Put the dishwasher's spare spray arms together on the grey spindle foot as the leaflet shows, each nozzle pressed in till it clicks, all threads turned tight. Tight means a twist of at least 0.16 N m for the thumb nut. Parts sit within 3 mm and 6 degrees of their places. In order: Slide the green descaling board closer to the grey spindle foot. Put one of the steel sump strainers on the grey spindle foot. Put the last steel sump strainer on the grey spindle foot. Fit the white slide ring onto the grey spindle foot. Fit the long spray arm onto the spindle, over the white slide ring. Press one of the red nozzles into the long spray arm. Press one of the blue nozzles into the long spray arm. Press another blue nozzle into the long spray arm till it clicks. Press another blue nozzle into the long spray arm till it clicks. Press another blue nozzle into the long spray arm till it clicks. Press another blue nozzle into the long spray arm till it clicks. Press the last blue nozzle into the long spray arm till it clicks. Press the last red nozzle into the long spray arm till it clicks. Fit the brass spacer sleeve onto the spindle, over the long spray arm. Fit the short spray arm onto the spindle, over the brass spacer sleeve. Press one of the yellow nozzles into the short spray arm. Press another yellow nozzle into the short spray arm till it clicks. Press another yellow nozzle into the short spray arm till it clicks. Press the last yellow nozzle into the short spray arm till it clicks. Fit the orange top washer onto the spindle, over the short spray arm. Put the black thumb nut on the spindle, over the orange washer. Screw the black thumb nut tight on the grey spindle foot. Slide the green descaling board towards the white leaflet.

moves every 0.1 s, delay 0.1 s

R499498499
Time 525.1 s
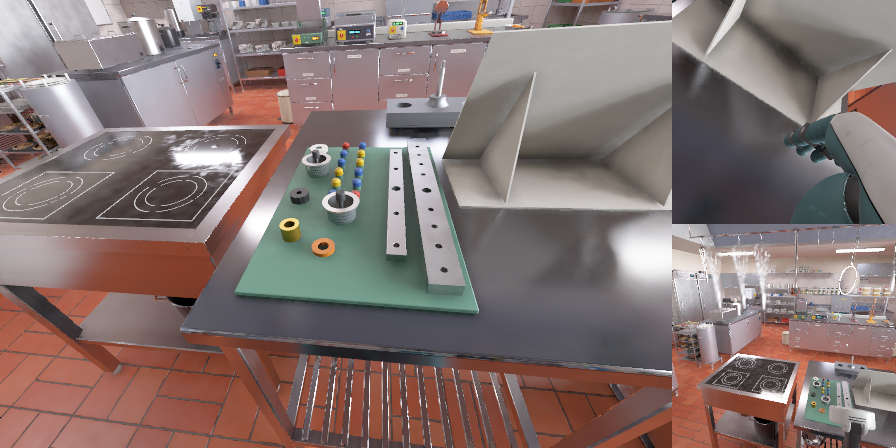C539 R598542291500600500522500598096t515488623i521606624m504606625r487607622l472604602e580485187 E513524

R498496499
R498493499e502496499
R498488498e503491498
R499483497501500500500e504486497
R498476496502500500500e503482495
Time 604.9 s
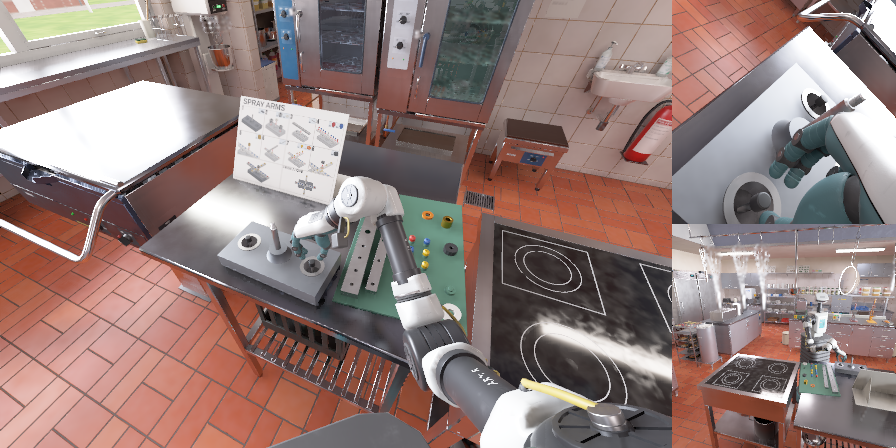C544 R481632358497600502403497524027t515526624i524568626m506568625r490540565l478539560e539621294 E483544

R532493488500492500500
R544494484500489500500t500494500m500505500
R550497481499487499500
R551499481499487499500
R549500481499487499500
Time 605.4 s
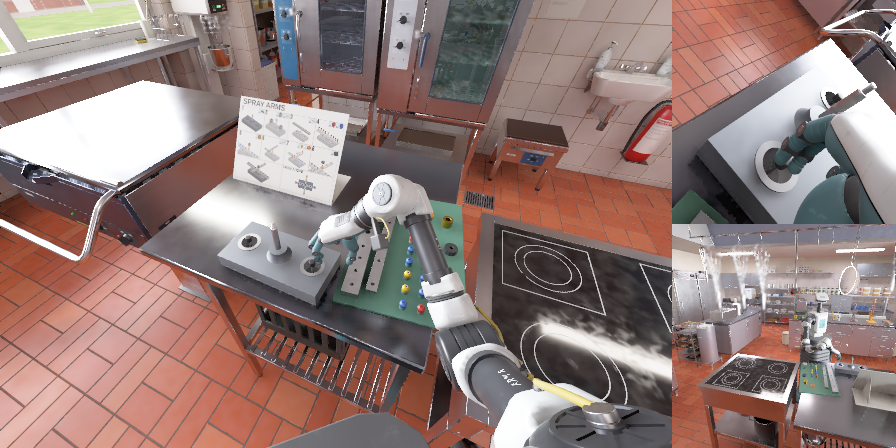C544 R498630352498600502400497510055t515512624i524582625m507582625r490540566l478539560e555620293 E483544

R549500481500487499500
R549501481500487499500
R550502481499487499500
R550503482499487500500
R550504482499487499500
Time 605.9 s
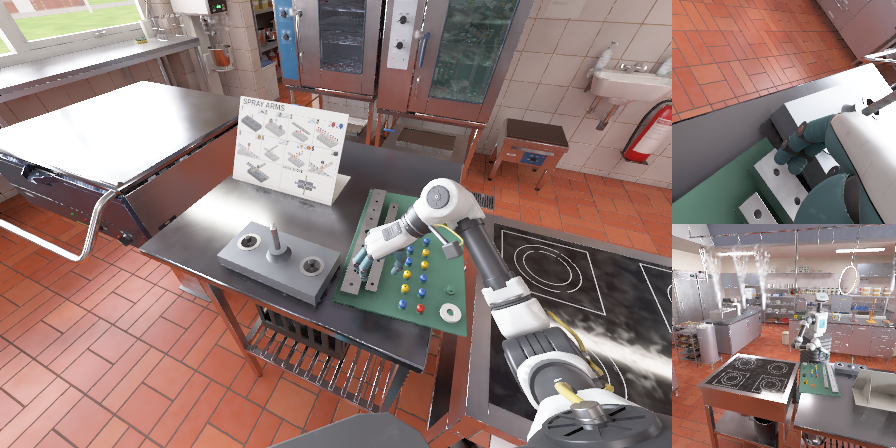C544 R524631343498600501401499486056t515511624i524582625m506582625r490540566l478539560e579613286 E483544

R550505482500487499500
R549505482500487499500
R549508482499487499500
R547510482499488499500
R540513484500489499500
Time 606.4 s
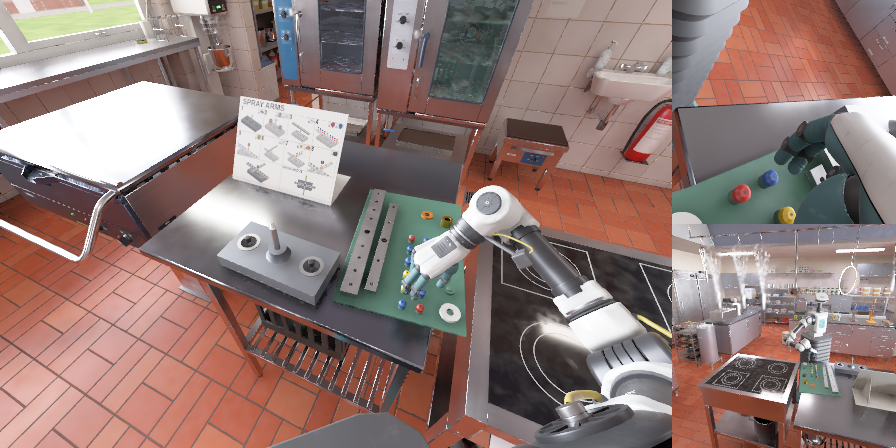C544 R550635334499600501407499464056t515511624i524582625m506582625r490540566l478539560e600599276 E483544

R529515489500492499500
R516513494
hold
R500501499500499499500
hold
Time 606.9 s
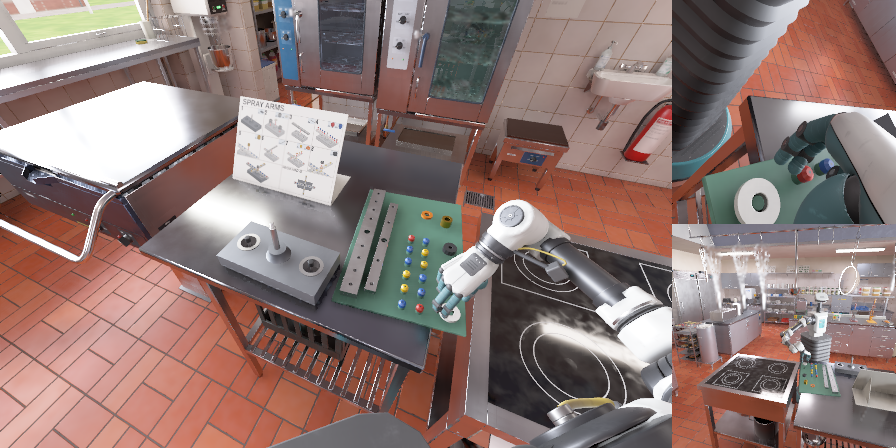C544 R563641329499600500411500454056t515511624i524582625m506582625r490540566l478539560e606591271 E483544

hold
R499506500
R499514500
R499518500
R499515500t500507500i500495500m500495500
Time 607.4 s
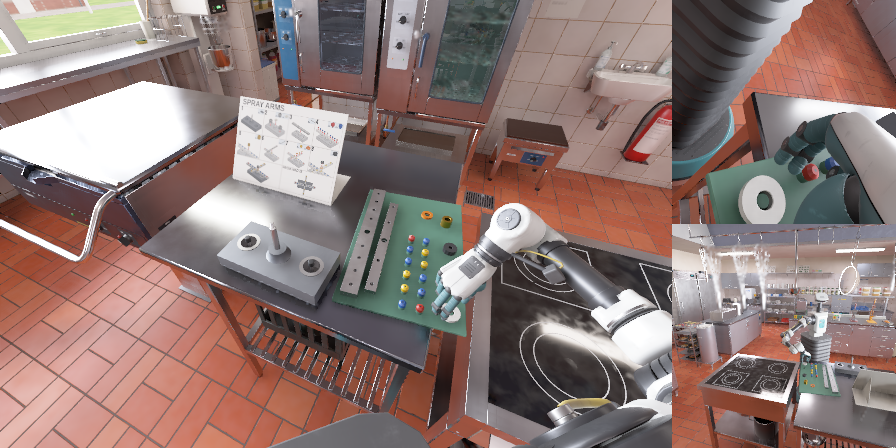C544 R563645329500600500412500453056t515511624i524582625m506582625r490540566l478539560e604595271 E483544

R499509499
R499503499500500500500i500495500m500495500
Rt500504500i500495500m500495500
Rt500504500i500495500m500495500
Ri500495500m500495500
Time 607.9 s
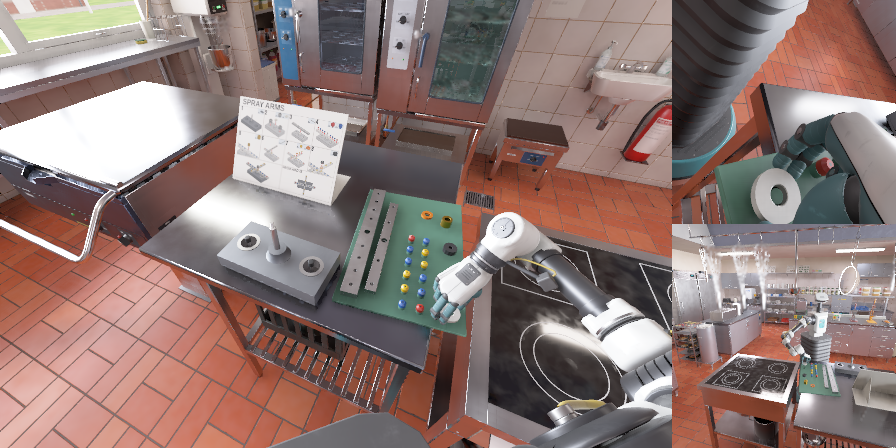C544 R563649329500600500412500453043t515518624i524577626m506576625r490540566l478539560e603597271 E483544

Rt500499500i500494500m500501500
Rt500505499i500498499m500498499
Rt501514497i499495498m500494498r500500498l501501498
Rt502518496i499495498m500492498r500500497
R499498500t502516497i499493499l501500497
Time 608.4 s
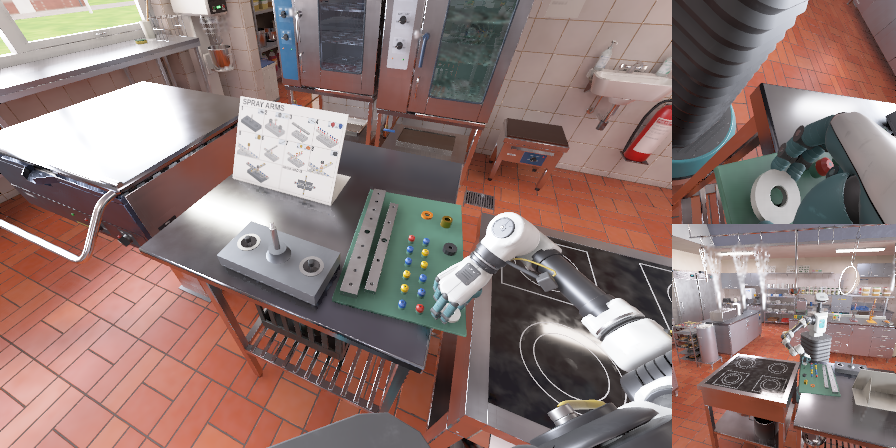C544 R563649329500600500412500453038t515520624i524573625m506574625r490540565l479539559e603597271 E483544

R499492500r500500497l501500497
R499486500r500500497
R499482499r500500497l500500498
R499482499t501514497r500500497l500500498
R499488499
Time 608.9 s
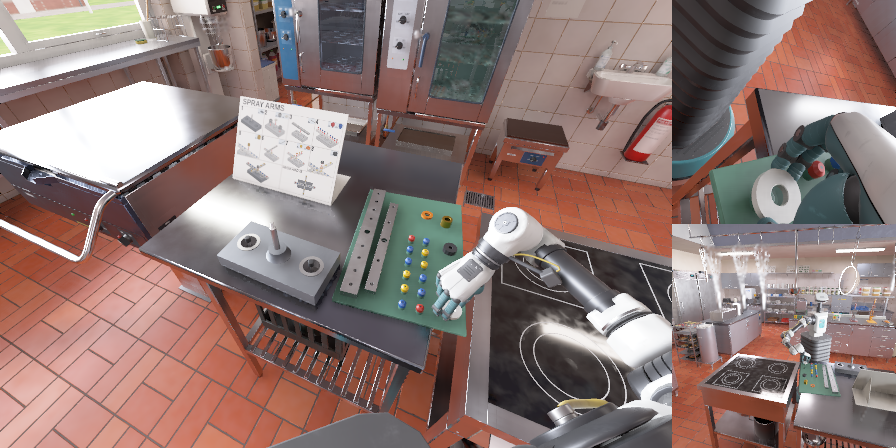C544 R563644329500600500412500453037t515521624i524573625m507574625r490540560l479539555e606592271 E483544

R499494500r500501497l500501498
hold
hold
Rr499501499l500501498
R494497502500503500500
R487493506500508500500
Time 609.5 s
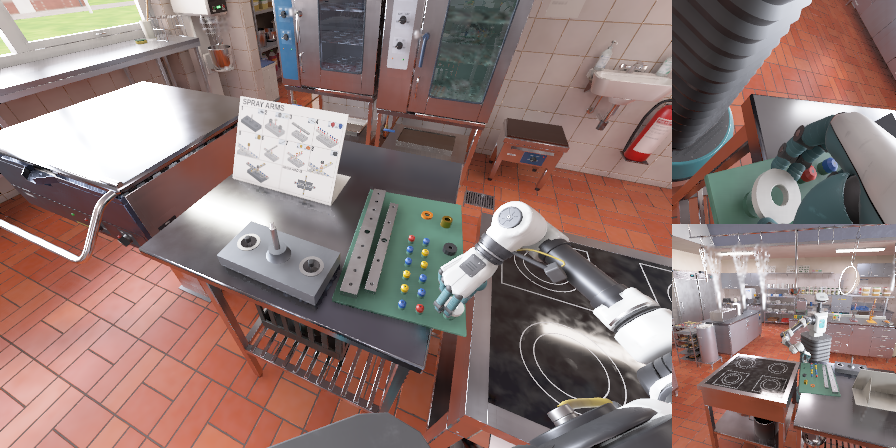C544 R563642329500600500412500453037t515520624i524573625m507574625r490541557l478541552e606592272 E483544

R475489513500512500500r500501499l500501499
R463486520500513500500
R453484524500512500500
R450484525500511500500
R451484525500510500500
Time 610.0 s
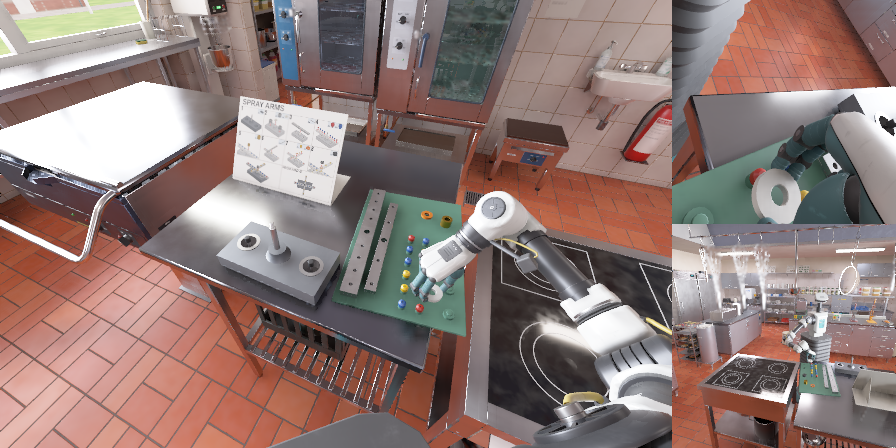C544 R549637337500600500405499470037t515521624i524573625m507574625r490542556l478542551e597601277 E483544

R452484524500508500500
R451483523501507500500
R451482522501507500500
R451481521501506500500t501515497i499492499m499492498r500501500
R451481521500505500500
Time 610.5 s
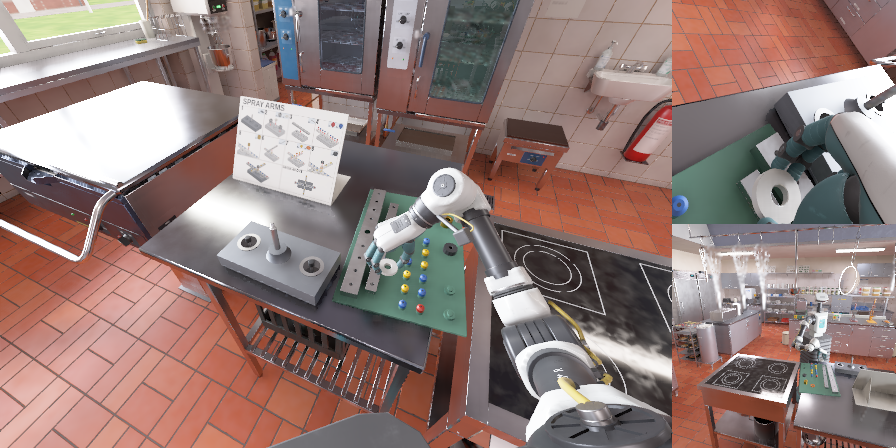C544 R525629349500600500401500484037t515521624i524573625m507574625r490542556l478542551e574611292 E483544

R451481520500504500500t501514498i499493499
R450479519501503500500t501516497i499492498m500491498
R451479518501502500500t501519496i499491498m500491497
R451478517501502501500t501517496i499492498
R451477516t501519496i499492498
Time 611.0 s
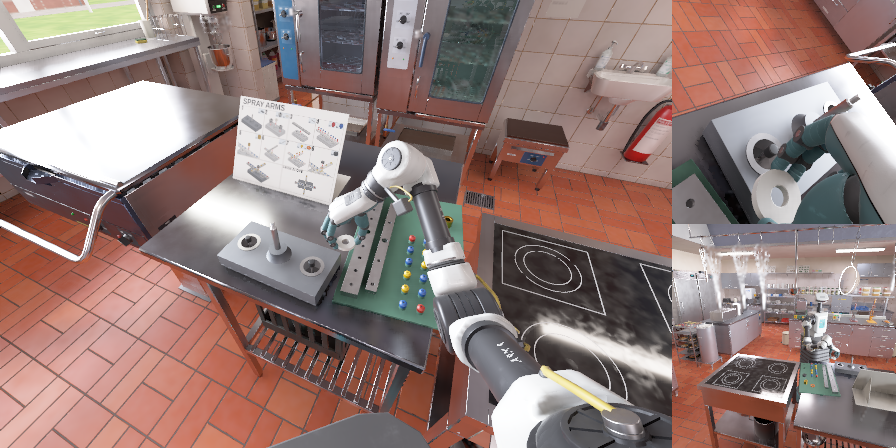C544 R500620360500600499400500491037t515520624i524572625m506573625r490543556l478542551e549610305 E483544

R450476515501500500500t501521495i499491498m500490497
R450476513501498500500
R450475511501496500500t502521495
R450478508501493500500
R450484504501489500500
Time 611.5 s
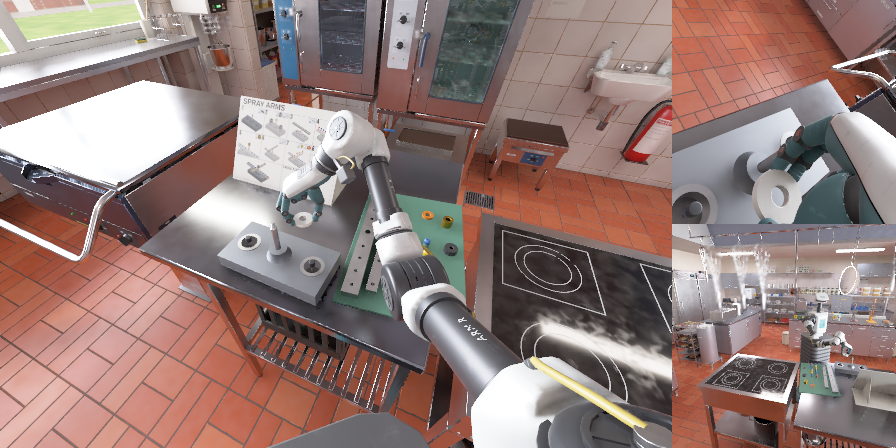C544 R472608368500600500401500488037t514520624i524572625m506573625r490543556l478542551e523595315 E483544

R459496500500488501500
R476511498500491501500
R491517498501495500500
R498510498501498500500t502518497i499492499m500492498
R500501498t502514497i499494499m500493498
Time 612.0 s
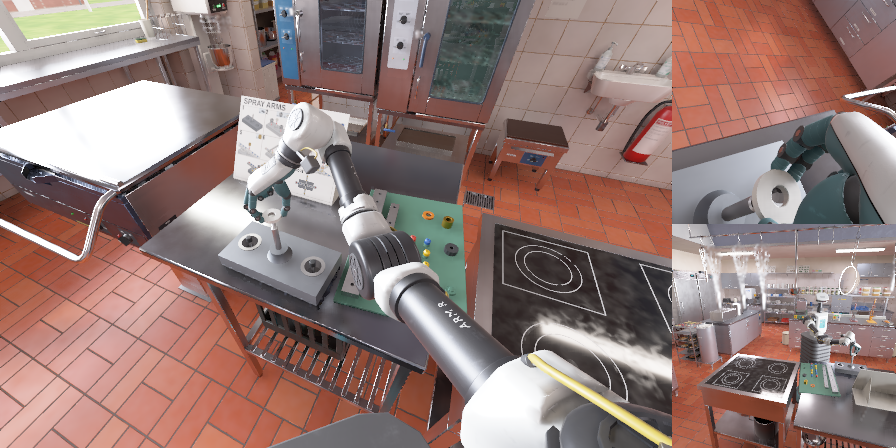C544 R459610369500600500404500473037t514520624i524572625m506573625r490543556l478542551e515589316 E483544

hold
hold
R499505498500500499500
R499511497
R499515497499500499500
